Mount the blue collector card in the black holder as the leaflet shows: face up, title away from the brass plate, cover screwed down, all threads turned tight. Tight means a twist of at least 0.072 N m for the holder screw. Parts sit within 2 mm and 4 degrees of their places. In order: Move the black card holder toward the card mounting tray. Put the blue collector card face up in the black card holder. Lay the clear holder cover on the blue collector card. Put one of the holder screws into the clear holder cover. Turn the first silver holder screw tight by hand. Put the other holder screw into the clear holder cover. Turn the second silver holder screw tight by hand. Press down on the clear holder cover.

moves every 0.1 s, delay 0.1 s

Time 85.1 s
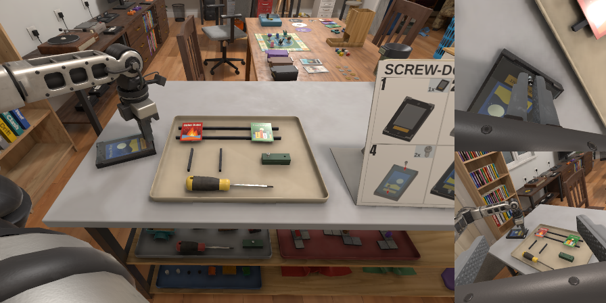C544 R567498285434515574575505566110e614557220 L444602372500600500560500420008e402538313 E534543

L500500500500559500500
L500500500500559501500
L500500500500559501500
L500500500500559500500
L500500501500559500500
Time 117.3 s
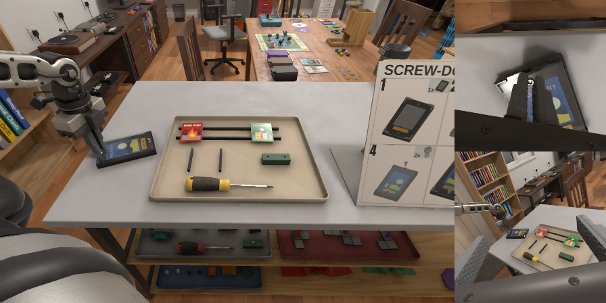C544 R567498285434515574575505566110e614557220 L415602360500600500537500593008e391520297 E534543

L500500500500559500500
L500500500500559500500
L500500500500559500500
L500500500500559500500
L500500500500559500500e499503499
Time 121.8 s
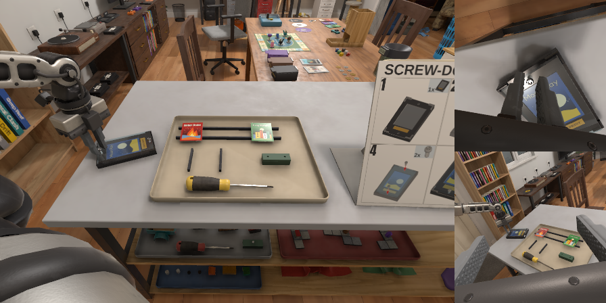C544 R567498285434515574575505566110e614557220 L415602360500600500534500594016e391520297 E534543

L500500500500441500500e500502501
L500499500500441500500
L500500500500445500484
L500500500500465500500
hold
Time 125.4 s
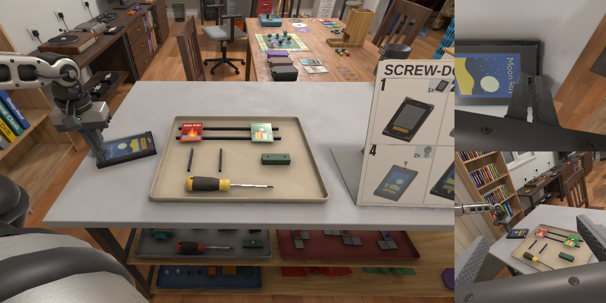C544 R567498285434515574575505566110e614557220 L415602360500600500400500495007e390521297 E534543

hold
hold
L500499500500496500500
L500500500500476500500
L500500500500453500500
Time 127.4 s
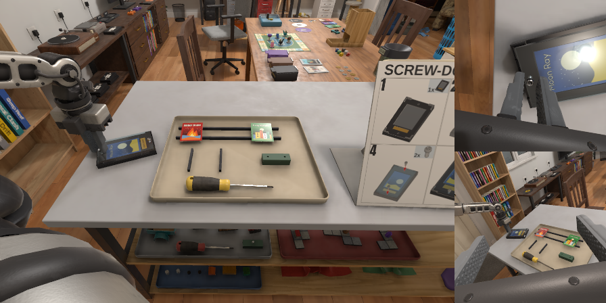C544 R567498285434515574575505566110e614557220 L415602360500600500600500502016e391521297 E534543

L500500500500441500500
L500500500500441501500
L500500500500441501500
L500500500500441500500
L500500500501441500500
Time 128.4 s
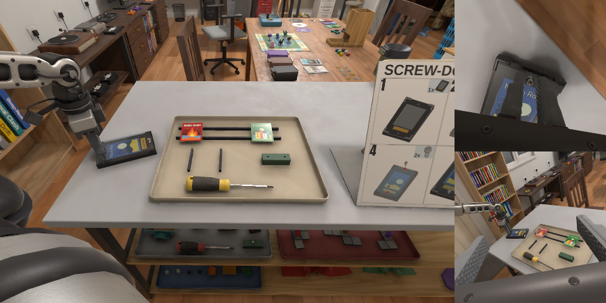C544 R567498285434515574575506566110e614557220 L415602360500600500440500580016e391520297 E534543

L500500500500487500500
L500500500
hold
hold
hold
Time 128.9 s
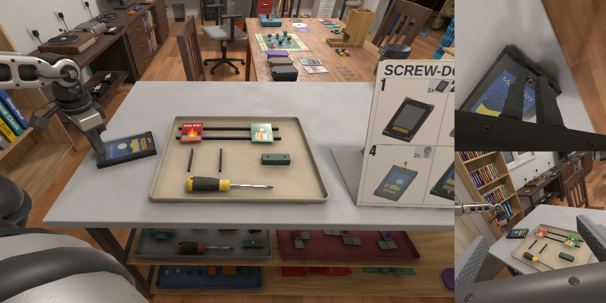C544 R567498285434515574575505566110e614557220 L415602360500600500425500566008e391521297 E534543

hold
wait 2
L500500500500524500500
L500500500500549500500
L500500500500558500500
L500500500500559500500
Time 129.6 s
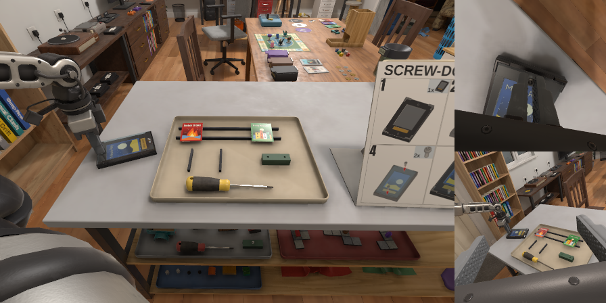C544 R567498285434515574575505566110e614557220 L415602360500600500452500588008e391520297 E534543

L500500500500559500500
L500500500500559500500
L500500500500559500500e499504499
L500500500500559500500
L500500500500559500500
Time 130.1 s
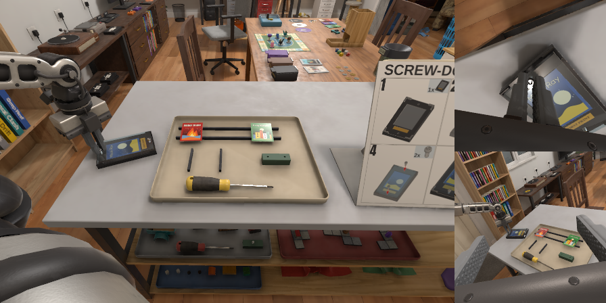C544 R567498285434515574575505566110e614557220 L415602360500600500556500583008e391521297 E534543

L500500500500559500500
L500500500500559500500
L500500500500559500500
L500500500500559500500
L500500500500559500500
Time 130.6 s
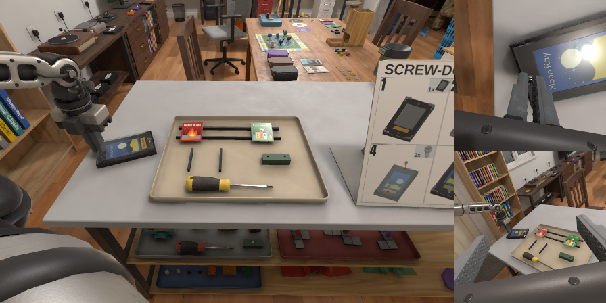C544 R567498285434515574575505566110e614557220 L415602360500600500597500477008e391521297 E534543

L500500500500559500500
L500500500500559500500
L500500500500559500500e499505500
L500500500500559500500
L500500500500559500500
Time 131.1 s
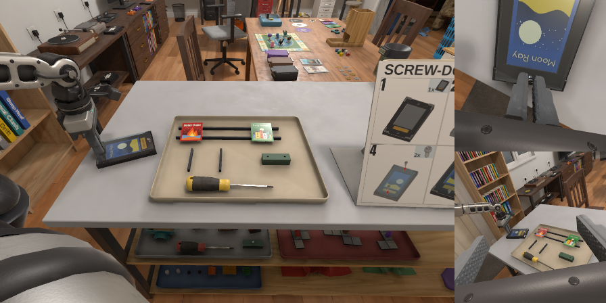C544 R567498285434515574575506566110e614557220 L414602360500600500523500403008e390521296 E534543

L500500500500559500500
L500500500500559500500
L500500500500559500500
L500500500500559500500
L500500500500559500500
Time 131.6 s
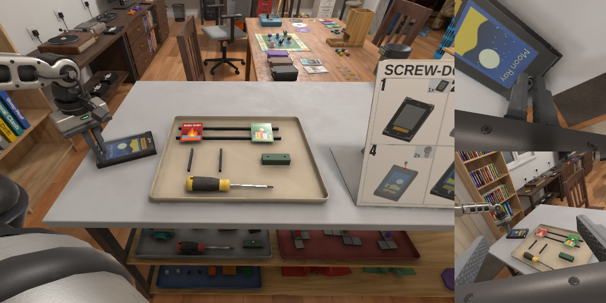C544 R567498285434515574575505566110e614557220 L415602360500600500424500435008e390522296 E534543

L500500500500559500500
L500500500500555500510
L500500500500535500508
L500500500500513500500
hold
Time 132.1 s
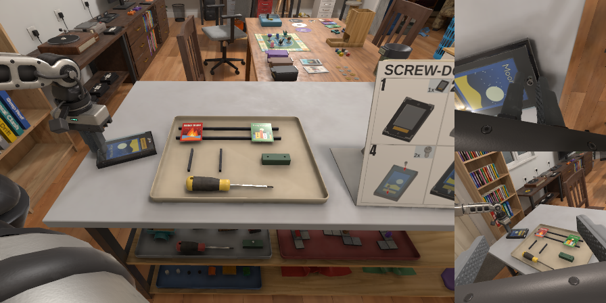C544 R567498285434515574575505566110e614557220 L415602360500600500401500514016e390521297 E534543

L500500500500496500500
L500500500500475500500e499504499
L500500500500453500500
L500500500500443500500
L500500500500441500500
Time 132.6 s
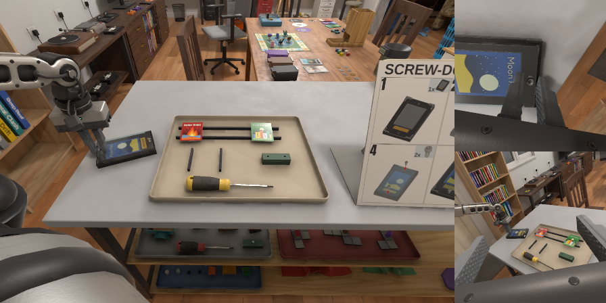C544 R567498285434515574575505566110e614557220 L415602360500600500402500480016e390522296 E534543

L500500500500441500500
L500500500500441500500
L500500500500441500500
L500499500500441500500
L500499500500441500500e499502499
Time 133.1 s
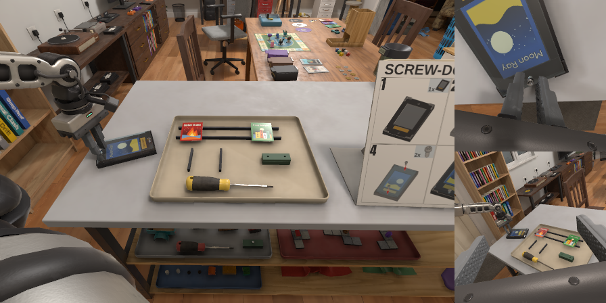C544 R567498285434515574575505566110e614557220 L415602360500600500484500401016e391521297 E534543

L500500500500441500500
L500500500500441500500
L500500500500441500500
L500500500500441501500
L500500500500441501500
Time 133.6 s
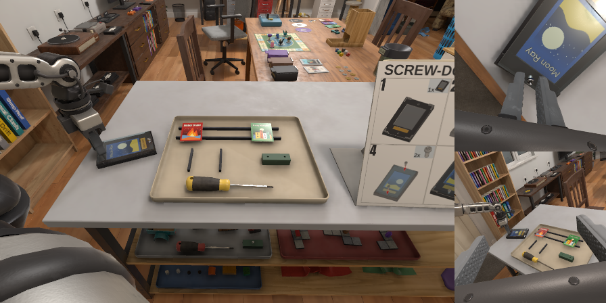C544 R567498285434515574575505566110e614557220 L414602360500600500581500441016e390521297 E534543

L500500500500441500500
L500500500501441500500
L500500500501441500500e499502499
L500500500500441500500
L500500500500441500500
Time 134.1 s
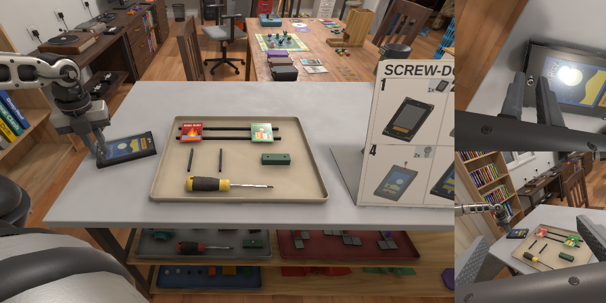C544 R567498285434515574575505566110e614557220 L415602360500600500589500545016e390521297 E534543

L500500500500441500500
L500500500500441500500
L500500500500441500500
L500500500500441500500
L500500500500441500500
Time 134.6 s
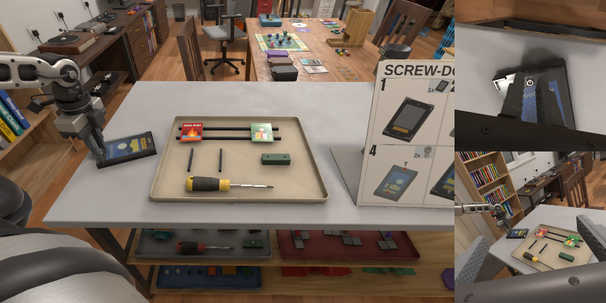C544 R567498285434515574575505566110e614557220 L415602360500600500501500600016e391520297 E534543

L500500500500441500500e500503501
L500500500500445500484
L500500500500465500500
hold
L500500500
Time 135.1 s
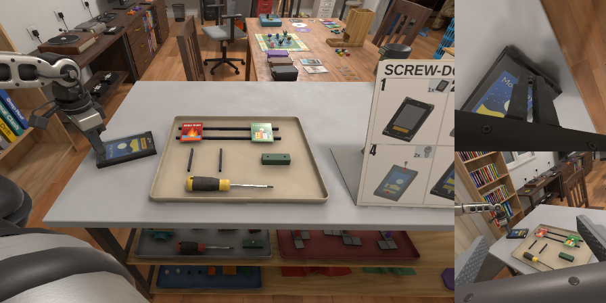C544 R567498285434515574575505566110e614557220 L415602360500600500425500566007e391520297 E534543

hold
L500500500500500500500
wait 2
L500500500500525500500
L500500500500549500500
L500500500500558500500
L500500500500559500500
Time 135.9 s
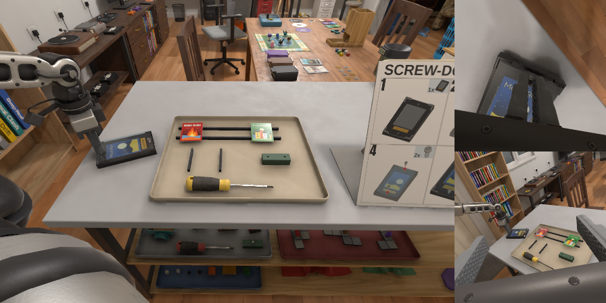C544 R567498285434515574575505566110e614557220 L415602360500600500452500588007e391520297 E534543

L500500500500559500500
L500500500500559500500
L500500500500559500500
L500500500500559500500e499503499
L500500500500559500500
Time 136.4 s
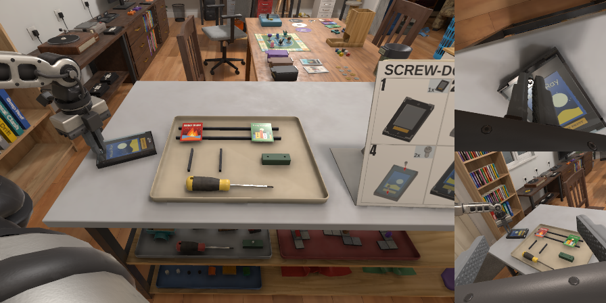C544 R567498285434515574575505566110e614557220 L415602360500600500556500583007e391520297 E534543

L500500500500559500500
L500500500500559500500
L500500500500559500500
L500500500500559500500
L500500500500559500500
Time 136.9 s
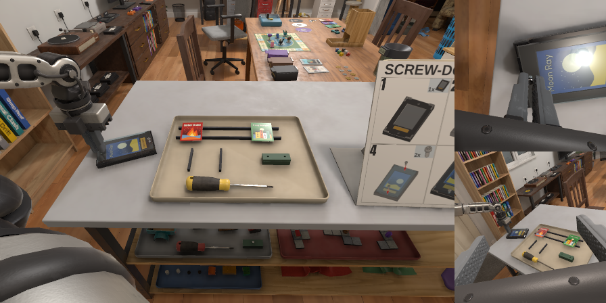C544 R567498285434515574575505566110e614557220 L415602360500600500599500487007e391521297 E534543

L500500500500559500500e499505500
L500500500500559500500
L500500500500559500500
L500500500500559500500
L500500500499559500500
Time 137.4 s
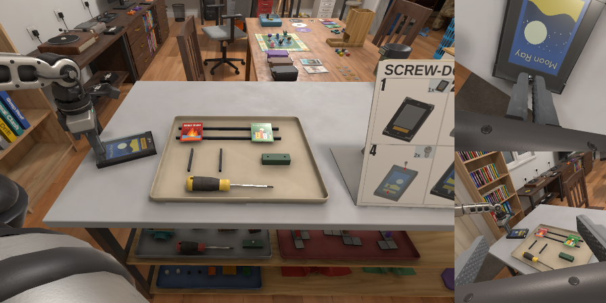C544 R567498285434515574575505566110e614557220 L414602360500600500534500406007e390522296 E534543

L500500500499559500500
L500500500500559500500
L500500500500559500500
L500500500500559500500
L500500500500559500500
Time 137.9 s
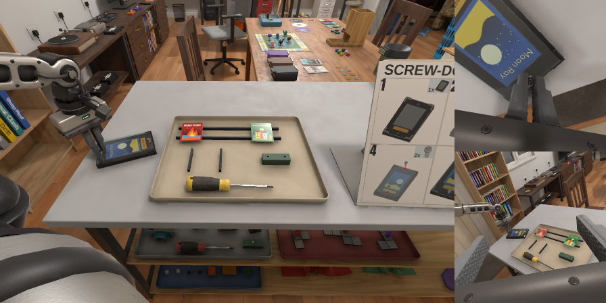C544 R567498285434515574575505566110e614557220 L415602360500600500432500427007e390521297 E534543

L500500500500559500500
L500500500499555500510e499504499
L500500500500535500509
L500501500500509500500
L500500500500478500500
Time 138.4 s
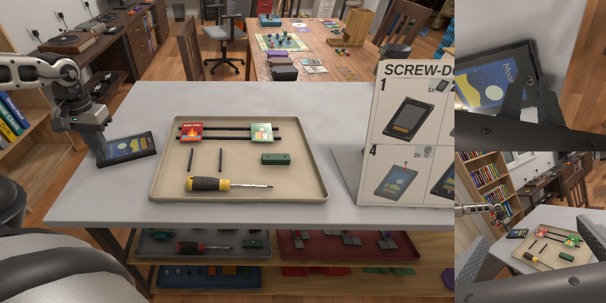C544 R567498285434515574575505566110e614557220 L415602360500600500401500514016e390522296 E534543

L501500500500454500500
L500500500500443500500
L500500500500441500500
L500500500500440500500
L500500500500441500500
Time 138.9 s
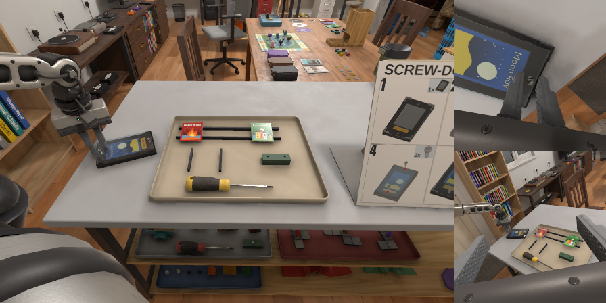C544 R567498285434515574575505566110e614557220 L415602360500600500419500441016e390522297 E534543

L500499500500441500500e499502499
L500500500500441500500
L500500500500441500500
L500500500500441500500
L500500500501441501500
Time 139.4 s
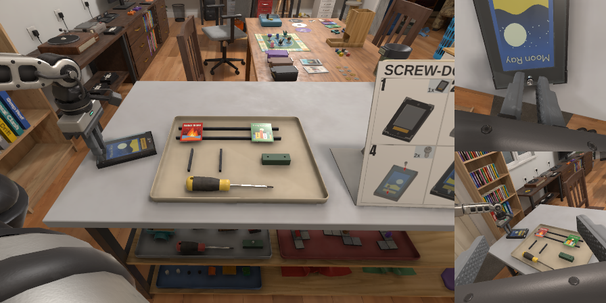C544 R567498285434515574575505566110e614557220 L415602360500600500516500401016e390522297 E534543

L500500500500441501500
L500500500500441500500
L500500500500441500500
L500500500500441500500e499503499
L500500500500441500500
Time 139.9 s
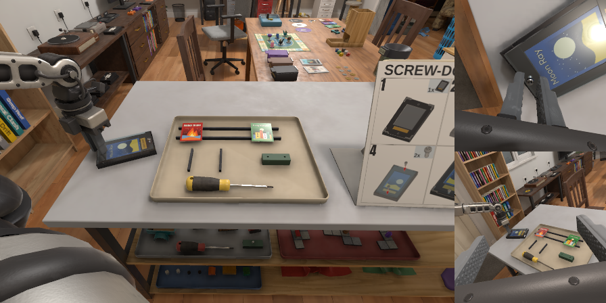C544 R567498285434515574575505566110e614557220 L415602360500600500591500459016e391521297 E534543

L500500500501441500500
L500500500500441501500
L500500500500441500500
L500500500500441500500
L500500500500441500500
